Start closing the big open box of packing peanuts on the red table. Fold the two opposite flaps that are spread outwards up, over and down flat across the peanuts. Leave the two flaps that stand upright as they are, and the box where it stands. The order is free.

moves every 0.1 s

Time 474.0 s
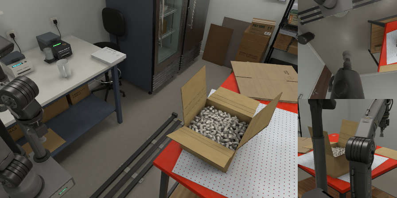C540 R413636357500600500562500578040e339629377

hold
B500502500
B500509500
B500518500
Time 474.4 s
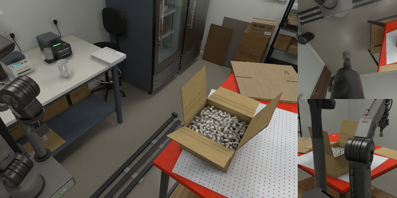C540 R414636359500600500562500578040e340629379

B500527500
B500535500
B500542500
B500549500
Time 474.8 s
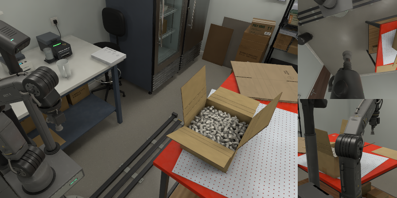C540 R424636372500600500562500578040e349629390

B500555500
B500560500
B500564500
B500567501
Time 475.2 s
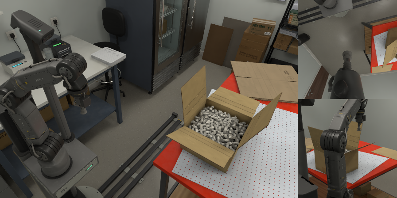C540 R441636393500600500562500578040e366629411

B500568501
B500568500
B500568500
B500566500
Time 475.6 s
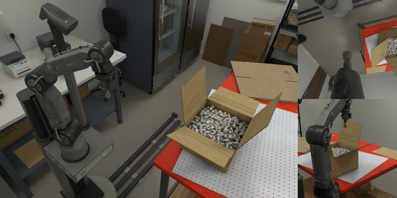C540 R460636417500600500562500578040e385629434

B500563500
B500559500
B500554500
B500549500
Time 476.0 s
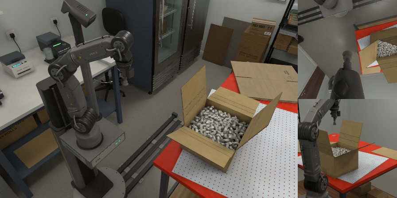C540 R476636438500600500562500578040e401629455

B500542500
B500534500
B500525500
B500517500
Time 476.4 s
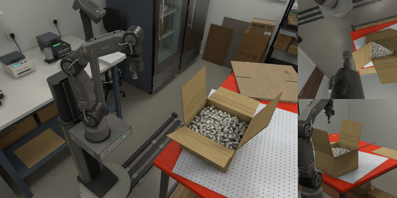C540 R485636448500600500562500578040e411629468

B500509500
hold
hold
hold
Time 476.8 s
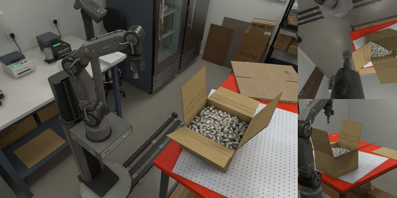C540 R485636449500600500562500578040e412629469

hold
hold
hold
R508508493502500498500
R517517486505501497500
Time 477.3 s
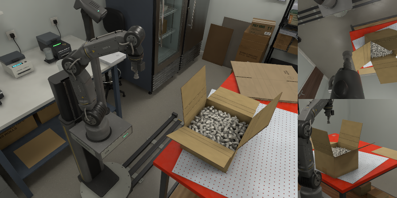C540 R487637448501600501562498578040e413629469

R523525479507501496500
R526530474508501495500
R526533472509501495500
R525534471510502496500
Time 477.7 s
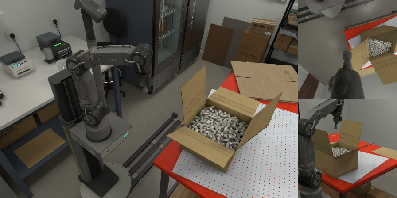C540 R498650438507599514563485576040e419629467

R523534471511502497500
R521535470511501497500
R520536470511501497500
R519536470512502497500
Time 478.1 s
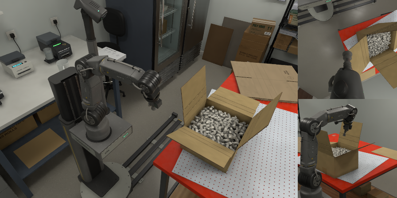C540 R508666424512595530564470571040e432629461

R518537471512502497500
R516538471512502497500
R516539472513502496500
R516540473513502495500
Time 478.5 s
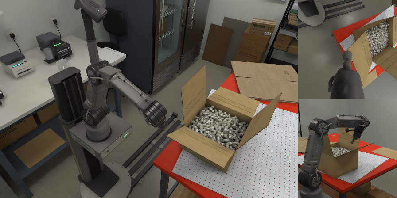C540 R515682412517586548564453561040e446634451

R516541475514503494500
R517541478514503494500
R520540482514502493500
R523538488515502492500
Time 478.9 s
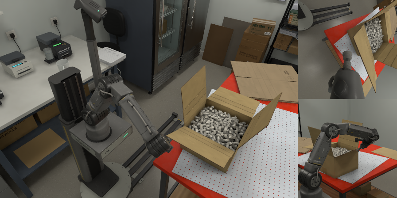C540 R523700402526572564560436547040e459643437

R526534495515502491500
R529528502515502491500
R532522507515501490500
R531516510514501490500
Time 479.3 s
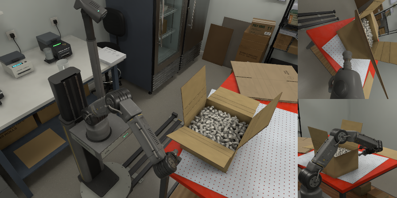C540 R536713402536551578551419529040e468655426

R526508510511501492500
R519502509508501494500
R509500505
R502500502501500499500
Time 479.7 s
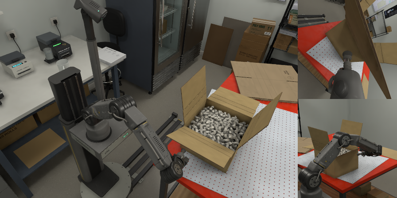C540 R544716405541537583544412518040e471660423

hold
R500500500
R501499500
R504492504501499499500
R508485508503498497500
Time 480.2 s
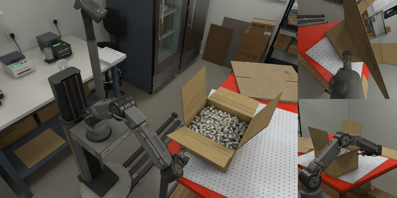C540 R545714406540536584543411518040e471660423

R511479511503498496500
R513475513501498496500e503495509
R516472518499497497500
R520470523498497497500
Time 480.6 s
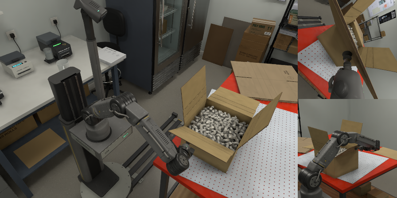C540 R551703412539533586538409518040e472658427

R524471527496497497500
R528473532494497497500
R531479536493497498500
R532484538493498498500
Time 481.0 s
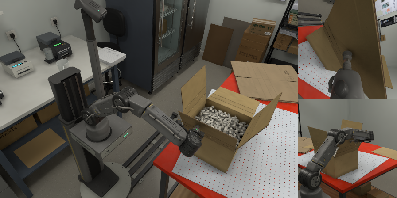C540 R563692426536539585533410527040e475656433

R533490539492499498500
R533497540492499498500
R533505540492500499500
R532511539491500499500
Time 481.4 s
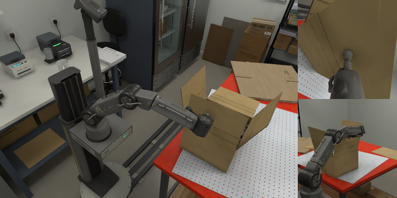C540 R577690443536548580530413538040e481658441

R530518538491500499500
R528525535491500500500e519515521
R526532531490501501500
R523539527489501501500
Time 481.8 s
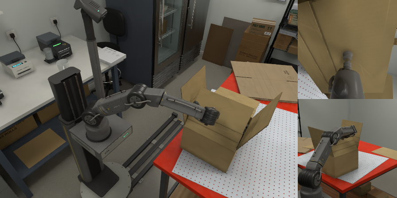C540 R590701459535559573530419551040e490665450

R518543520488500502500
R513545514487500503500
R508542509488500503500
R505536504490500503500
